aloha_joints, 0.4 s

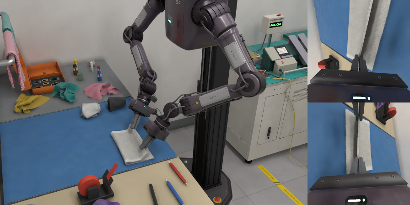R joints 29 29 -101 94 24 -36 -15, 373 62 826, 58 47 -66, 75 1 66, 2. L joints -15 48 -45 107 23 -37 -44, 392 225 823, 66 0 -75, -75 0 -66, 3. Torso joints 863. Base. Camera 838 1335 1744, -35 -79 -50, -91 41 -1
[-0.268, 0.834, -0.793, 1.867, 0.406, -0.648, -0.775, 0.02, 0.514, 0.498, -1.756, 1.647, 0.421, -0.627, -0.258, 0.02, 0.863, 0.000, 0.000, 0.000]

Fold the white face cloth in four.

[-0.285, 0.789, -0.847, 1.780, 0.533, -0.525, -0.831, 0.01, 0.466, 0.448, -1.817, 1.555, 0.577, -0.571, -0.331, 0.00, 0.863, 0.000, 0.000, 0.000]
